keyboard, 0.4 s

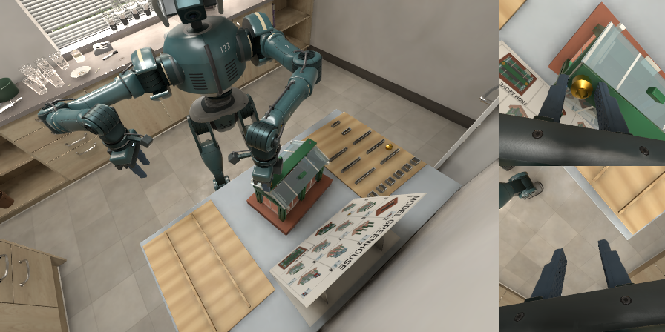R -412 548 416, 0 100 0, 9 0 -100, 40. L -22 608 367, 0 100 0, 26 0 96, 34. Base. Camera 1641, -11 81 58, 99 13 0

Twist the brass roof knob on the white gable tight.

L> q34 x13
